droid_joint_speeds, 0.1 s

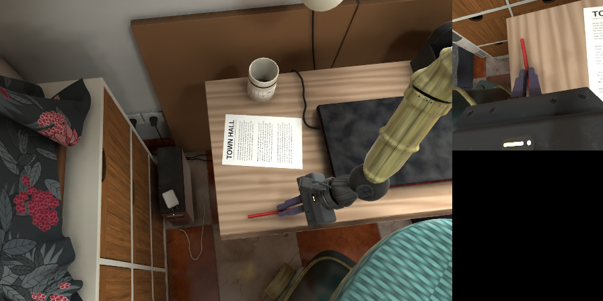R joints -41 76 22 131 -41 -33 125, 79 361 17, -50 45 -74, 67 75 1, 7. Torso joints 735. Camera -125 360 841, 27 24 -93, 63 -78 -2

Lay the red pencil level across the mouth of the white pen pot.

[0.02, -0.26, 0.08, 0.24, 0.35, -0.18, 0.07, 1.00, -0.001]
